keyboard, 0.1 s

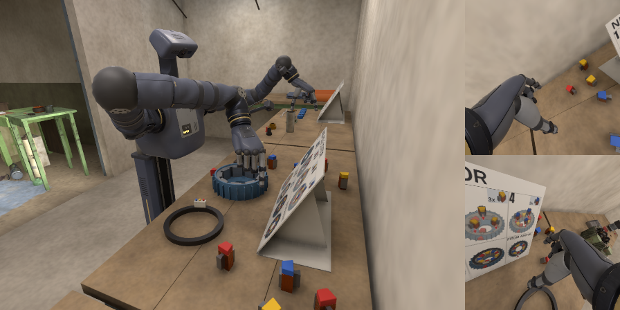R 48 299 619, 0 100 0, 31 0 -95, 63, tips 15 -6 124, 15 100 125, 6 43 74, -10 40 66, -21 39 60. L 323 220 1137, 1 100 0, -93 1 37, 63, tips 15 6 124, 15 -100 125, 6 -43 74, -10 -40 66, -21 -39 60. Base. Camera 505, -1 36 93, 100 4 0

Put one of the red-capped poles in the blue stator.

R> a9 f6 s18 q7 x18 thumb 0 3 0 index 0 -4 0 L> d13 f21 s12 q4 x18 thumb 0 -3 0 index 0 4 0
